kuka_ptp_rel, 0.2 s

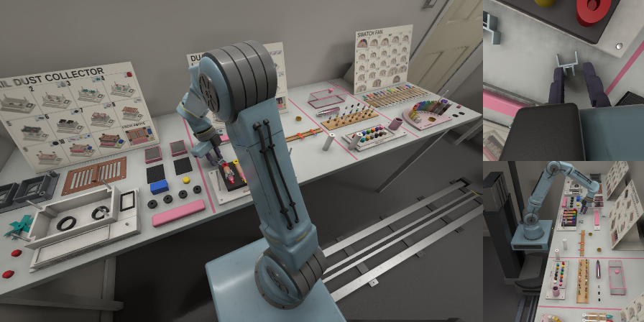R joints -16 26 -5 105 -32 86 137, 460 60 16, -36 -23 -91, -55 84 0, 28. Torso joints 296. Base. Camera 12 154 501, 61 -26 -75, -38 -92 0

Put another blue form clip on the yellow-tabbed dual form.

PTP_REL {A1 -0.03, A2 0.00, A3 0.04, A4 0.02, A5 -0.20, A6 -0.06, A7 -0.27}
GRIP(8.8)
